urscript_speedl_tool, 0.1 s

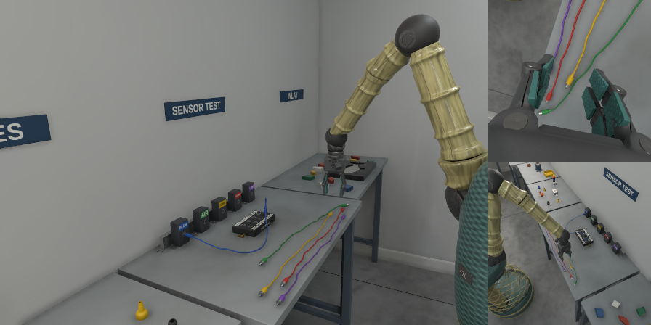R 358 455 1343, -2 100 1, -91 -2 41, 53. Base. Camera 590, -1 23 97, 100 4 0

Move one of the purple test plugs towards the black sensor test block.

speedl(in_tool([-0.091, -0.092, 0.141, -0.01, 0.00, 0.34]), a=5)
rq_move(133)
set_base([0.000, 0.000, 0.00])
